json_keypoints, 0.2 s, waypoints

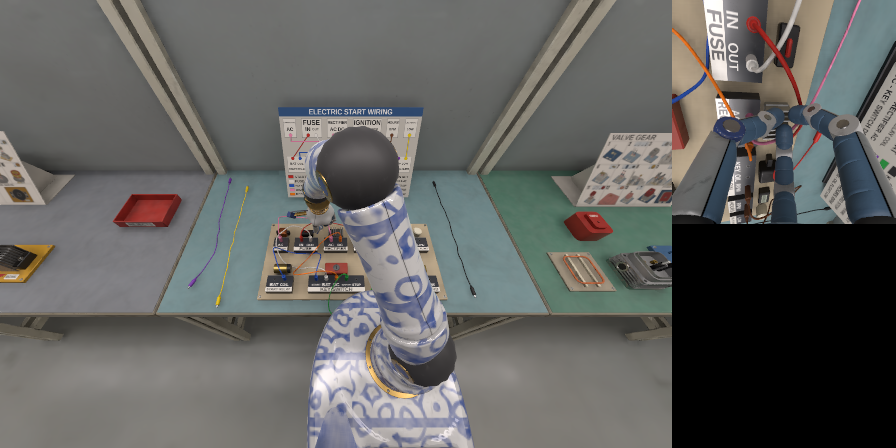R 478 204 101, 24 1 -97, 91 -36 22, 8, tips 0 -8 147, 12 7 146, -11 7 146. Base. Head 0 55. Camera 12 152 770, 57 0 -82, 0 -100 0
{"arm": {"points": [450.2, 202.8, 217.7, 465.9, 209.1, 98.1, 491.0, 199.2, 104.1], "thumb": [0.0, -8.4, 146.9], "index": [12.0, 6.9, 146.4], "middle": [-11.3, 6.8, 146.3]}, "base": [0.0, 0.0, 0.000], "head": [0.000, 0.960]}

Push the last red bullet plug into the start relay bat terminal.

{"arm": {"points": [490.1, 156.6, 214.0, 490.7, 180.8, 95.7, 513.0, 164.8, 95.7], "thumb": [0.0, -8.3, 146.9], "index": [12.3, 7.4, 146.6], "middle": [-11.5, 6.9, 146.3]}, "base": [0.0, -0.1, 0.000]}
